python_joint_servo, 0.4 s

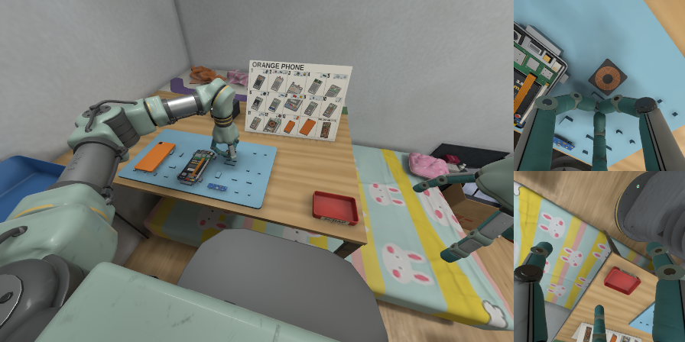R joints 113 67 -86 130 -113 130 110, 334 -308 197, 0 0 -100, 0 100 0, 142, tips 0 -82 147, 71 41 147, -71 41 147. L joints 85 41 -85 89 -131 112 -8, 548 253 35, -1 1 -100, 95 -32 -1, 9, tips 0 7 132, 13 -7 132, -13 -7 132. Torso joints 247. Base. Camera 101 20 500, 64 17 -75, 26 -97 0
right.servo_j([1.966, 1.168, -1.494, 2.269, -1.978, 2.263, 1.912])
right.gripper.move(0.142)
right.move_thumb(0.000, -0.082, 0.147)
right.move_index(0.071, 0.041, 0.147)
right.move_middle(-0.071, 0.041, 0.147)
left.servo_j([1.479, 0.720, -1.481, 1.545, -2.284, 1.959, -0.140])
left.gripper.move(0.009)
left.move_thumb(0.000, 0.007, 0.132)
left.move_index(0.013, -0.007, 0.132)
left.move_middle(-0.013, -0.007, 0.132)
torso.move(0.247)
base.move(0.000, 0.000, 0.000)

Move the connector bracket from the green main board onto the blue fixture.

right.servo_j([1.966, 1.169, -1.492, 2.270, -1.977, 2.263, 1.913])
left.servo_j([1.463, 0.583, -1.506, 1.475, -2.279, 1.902, -0.233])
left.gripper.move(0.000)
left.move_thumb(0.000, 0.006, 0.131)
left.move_index(0.008, -0.005, 0.129)
left.move_middle(-0.009, -0.005, 0.129)
